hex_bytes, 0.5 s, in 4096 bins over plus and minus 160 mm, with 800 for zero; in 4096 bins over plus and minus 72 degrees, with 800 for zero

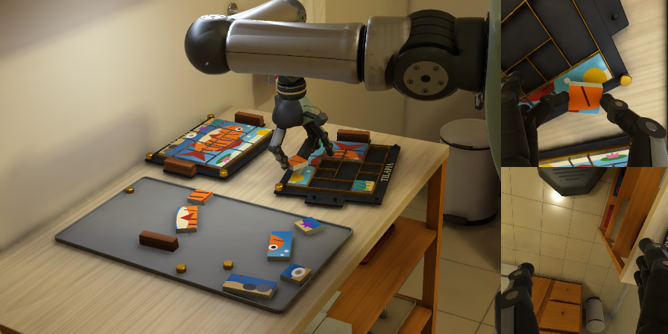R 490 575 1383, 0 100 0, -97 0 25, 126, tips 0 -75 145, 23 74 147, 0 74 147, -23 74 147. L 55 721 1470, 2 100 1, -81 2 -58, 36, tips 0 28 144, 23 -79 145, 0 -26 146, -23 -79 144. Base. Camera 1632, -3 45 89, 100 6 0

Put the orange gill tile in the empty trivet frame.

80080080080080080000080080080080080080080080080080080080084F78480680280077CD42800800800800800800800800800800800800800800800
